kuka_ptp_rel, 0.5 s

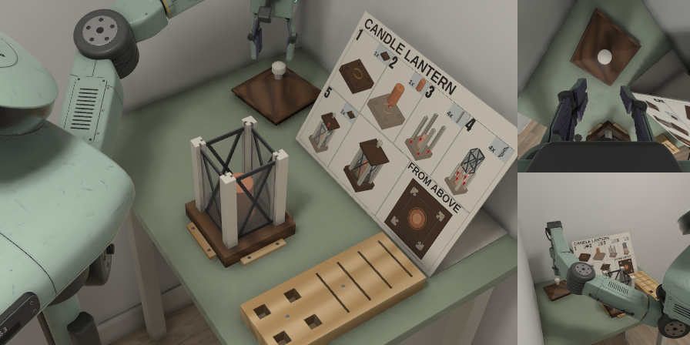R joints -36 110 85 60 74 104 134, 842 39 965, -1 -1 -100, 32 -95 0, 56. Torso joints 567. Base. Camera -184 -612 1855, 58 39 -72, 56 -83 0

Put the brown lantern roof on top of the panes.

PTP_REL {A1 7.23, A2 -1.83, A3 3.25, A4 -14.61, A5 2.75, A6 0.00, A7 2.89}
